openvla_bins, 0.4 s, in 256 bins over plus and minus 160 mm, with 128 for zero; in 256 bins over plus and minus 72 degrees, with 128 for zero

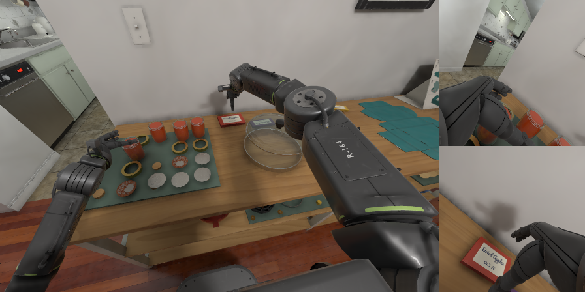R 57 -214 725, 2 63 77, -15 -76 63, 81, tips 13 -10 103, 20 89 104, 5 90 105, -8 34 56, -18 33 50. L -339 -32 523, 44 -39 81, 89 33 -33, 81, tips 13 10 103, 18 -88 105, 4 -90 105, -11 -90 103, -24 -88 86. Base. Head -11 45. Camera 1281, 0 -71 -71

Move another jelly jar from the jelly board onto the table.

128 128 128 128 128 128 255 128 128 128 128 128 128 128 128 128 128 128 128 128 128 128 128 128 128 128 128 128 255 128 128 128 128 128 128 128 128 128 128 128 128 128 128 128 121 182 128 128 128
